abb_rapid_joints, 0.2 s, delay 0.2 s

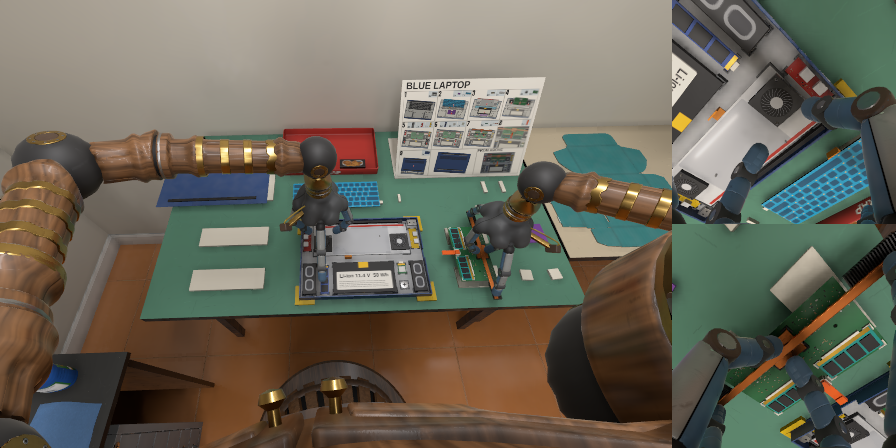R joints 93 85 -120 126 67 -69 -43, 417 -476 57, 0 1 -100, 14 99 1, 12, tips 0 -15 178, 120 0 175, 0 16 178, -117 0 177. L joints 20 77 -106 107 72 -79 -8, 543 -54 75, 1 0 -100, 15 99 0, 54, tips 0 37 179, 146 0 157, 0 -37 178, -146 0 157. Torso joints 387. Base. Head -10 58. Camera 103 -16 816, 52 -9 -85, -17 -98 0
T_ROB_R: MoveAbsJ [92.8,85.0,-120.4,126.3,66.8,-68.9,-43.0], vmax, fine, tool0;
T_ROB_R: g_MoveTo 11.6;
T_ROB_R: Set_thumb [0.0,-15.3,177.6];
T_ROB_R: Set_index [120.1,0.1,175.3];
T_ROB_R: Set_middle [0.2,15.9,177.7];
T_ROB_R: Set_ring [-116.8,0.2,176.6];
T_ROB_L: MoveAbsJ [20.1,76.6,-105.8,106.7,71.9,-79.0,-8.2], vmax, fine, tool0;
T_ROB_L: g_MoveTo 54.4;
T_ROB_L: Set_thumb [0.0,36.7,178.6];
T_ROB_L: Set_index [146.1,0.0,157.3];
T_ROB_L: Set_middle [0.1,-37.3,178.5];
T_ROB_L: Set_ring [-146.1,0.0,157.4];
Set_torso [386.5];
Set_base [0.0,0.0,0.0];
Set_head [-10.0,58.1];

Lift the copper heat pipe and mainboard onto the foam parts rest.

T_ROB_R: MoveAbsJ [92.6,82.8,-122.6,124.0,64.4,-67.8,-43.1], vmax, fine, tool0;
T_ROB_R: g_MoveTo 0.0;
T_ROB_R: Set_thumb [0.0,-1.9,169.2];
T_ROB_R: Set_index [117.2,0.1,176.8];
T_ROB_R: Set_middle [0.2,-5.5,164.2];
T_ROB_R: Set_ring [-116.2,0.3,176.9];
T_ROB_L: MoveAbsJ [20.1,76.6,-105.9,106.7,71.8,-79.0,-8.1], vmax, fine, tool0;
T_ROB_L: g_MoveTo 54.8;
T_ROB_L: Set_thumb [0.0,36.8,178.6];
T_ROB_L: Set_index [145.6,0.0,157.9];
T_ROB_L: Set_middle [0.2,-37.6,178.6];
T_ROB_L: Set_ring [-145.7,0.0,157.8];
Set_base [-0.1,-0.1,0.0];
